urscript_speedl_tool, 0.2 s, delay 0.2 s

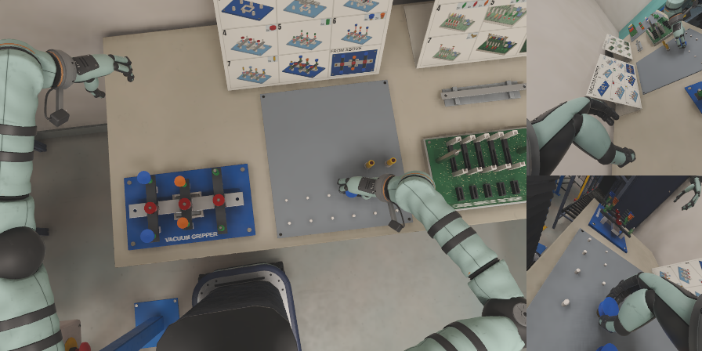R 222 1015 132, -1 100 0, -93 0 36, 23, tips 13 21 104, 20 57 105, 5 57 105. L -299 746 311, 0 100 0, -79 0 -62, 50, tips 13 -8 105, 20 -71 106, 5 -71 106. Base. Camera 1042, 0 99 17, 100 0 0

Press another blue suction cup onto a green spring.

speedl(in_tool([0.000, 0.000, 0.000, 0.00, 0.00, 0.00]), a=5) # right
rq_move(233) # right
set_thumb([-0.001, 0.008, -0.003]) # right
set_index([0.000, -0.008, -0.004]) # right
set_middle([0.000, -0.006, -0.002]) # right
speedl(in_tool([0.000, 0.000, 0.000, 0.00, 0.00, 0.00]), a=5) # left
rq_move(97) # left
set_thumb([0.000, 0.000, 0.000]) # left
set_index([0.000, 0.000, 0.000]) # left
set_middle([0.000, 0.000, 0.000]) # left
set_base([0.000, 0.000, 0.00])
